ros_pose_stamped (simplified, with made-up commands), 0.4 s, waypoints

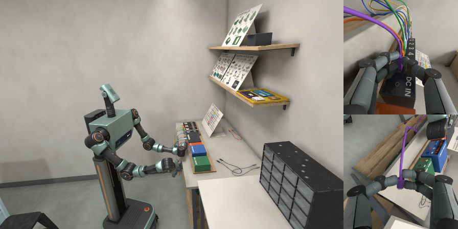R 577 -26 943, 0 71 -71, 19 69 70, 5, tips 0 -13 129, 12 8 130, -12 11 131. L 487 482 868, -14 97 -18, 5 18 98, 2, tips 0 9 145, 12 -10 147, -12 -12 147. Base. Camera 967 -1054 1800, -34 87 -35, 94 33 -8
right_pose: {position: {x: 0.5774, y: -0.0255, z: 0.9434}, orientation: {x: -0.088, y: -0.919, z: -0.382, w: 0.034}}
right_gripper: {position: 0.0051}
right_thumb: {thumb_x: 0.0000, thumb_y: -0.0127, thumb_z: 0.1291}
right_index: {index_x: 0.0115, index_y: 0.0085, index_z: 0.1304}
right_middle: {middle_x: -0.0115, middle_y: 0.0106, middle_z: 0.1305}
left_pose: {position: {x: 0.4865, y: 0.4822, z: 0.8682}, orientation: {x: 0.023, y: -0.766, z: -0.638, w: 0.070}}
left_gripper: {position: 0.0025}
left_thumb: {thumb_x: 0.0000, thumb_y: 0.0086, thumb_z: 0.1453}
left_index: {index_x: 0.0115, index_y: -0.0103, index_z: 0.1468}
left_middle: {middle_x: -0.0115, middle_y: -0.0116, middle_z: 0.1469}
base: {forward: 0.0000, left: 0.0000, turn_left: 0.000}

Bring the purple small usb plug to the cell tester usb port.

right_pose: {position: {x: 0.5770, y: -0.0258, z: 0.9437}, orientation: {x: -0.088, y: -0.919, z: -0.382, w: 0.034}}
right_gripper: {position: 0.0000}
right_thumb: {thumb_x: 0.0000, thumb_y: -0.0018, thumb_z: 0.1227}
right_index: {index_x: 0.0115, index_y: 0.0002, index_z: 0.1257}
right_middle: {middle_x: -0.0115, middle_y: 0.0007, middle_z: 0.1249}
left_pose: {position: {x: 0.4943, y: 0.4842, z: 0.8680}, orientation: {x: 0.020, y: -0.758, z: -0.648, w: 0.071}}
left_gripper: {position: 0.0000}
left_thumb: {thumb_x: 0.0000, thumb_y: -0.0084, thumb_z: 0.1363}
left_index: {index_x: 0.0115, index_y: 0.0047, index_z: 0.1408}
left_middle: {middle_x: -0.0115, middle_y: 0.0034, middle_z: 0.1409}
base: {forward: 0.0000, left: 0.0001, turn_left: 0.000}
